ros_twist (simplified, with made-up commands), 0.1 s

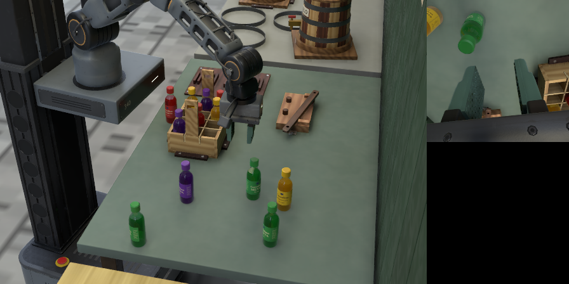R 588 -194 175, -1 0 -100, -99 -17 0, 38. Base. Camera 1018 -1358 993, -33 76 -56, 92 39 -1

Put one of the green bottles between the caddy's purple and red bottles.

twist: {linear: {x: 0.112, y: -0.069, z: -0.037}, angular: {x: 0.00, y: 0.00, z: 0.00}}
gripper: {position: 0.038}
cmd_vel: {linear: {x: 0.000, y: 0.000}, angular: {z: 0.00}}
